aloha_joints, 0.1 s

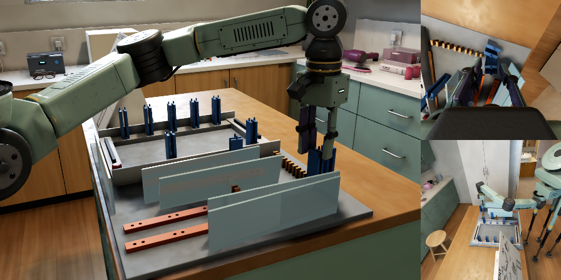R joints -17 105 82 77 77 101 121, 761 -232 108, 0 0 -100, -7 -100 0, 36. Torso joints 618. Base. Camera 149 -623 405, 60 71 -37, 75 -66 -3
[-0.289, 1.838, 1.428, 1.338, 1.341, 1.761, 2.120, 0.30, 0.618, 0.000, 0.000, 0.000]

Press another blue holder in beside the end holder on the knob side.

[-0.300, 1.807, 1.448, 1.372, 1.362, 1.728, 2.108, 0.30, 0.618, 0.000, 0.000, 0.000]
